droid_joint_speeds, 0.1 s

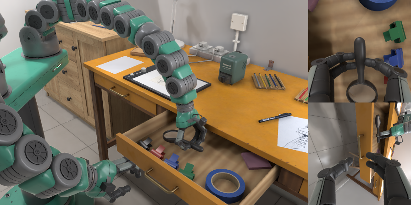R joints 24 18 25 21 24 19 -132, 605 -438 109, 49 62 -62, 38 48 79, 30, tips 0 -24 145, 12 23 147, -12 23 146. L joints -2 27 -18 6 4 19 82, 773 -174 32, 22 -14 -97, -70 -71 -6, 15, tips 0 17 128, 12 -17 130, -12 -12 130. Camera 741 -971 665, -11 86 -50, 99 13 0

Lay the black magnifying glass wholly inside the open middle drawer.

[0.00, 0.00, 0.00, 0.00, 0.00, 0.00, 0.00, 0.76, 0.000, 0.000, 0.000, 0.000, 0.000, 0.000, 0.000, 0.000, 0.000, 0.12, 0.07, -0.08, -0.06, -0.15, 0.01, 0.10, 1.00, 0.000, 0.000, 0.000, 0.000, 0.000, 0.000, 0.000, 0.000, 0.000]
